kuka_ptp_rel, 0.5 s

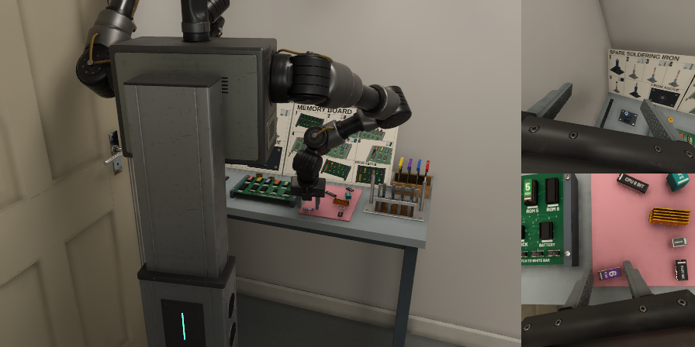R joints 68 39 -119 121 -46 -61 -24, 407 -243 29, 44 1 -90, 1 -100 0, 48. L joints 145 -2 -125 121 -73 -4 -167, 553 140 498, 74 31 -60, 5 -91 -41, 110. Torso joints 839. Base. Camera -1029 -364 749, 90 18 -39, 19 -98 -1

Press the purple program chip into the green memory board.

R: PTP_REL {A1 0.32, A2 -0.03, A3 -1.20, A4 -0.41, A5 2.27, A6 0.20, A7 -1.62}
L: PTP_REL {A1 0.07, A2 -0.03, A3 0.06, A4 -0.08, A5 -0.02, A6 0.11, A7 -0.07}
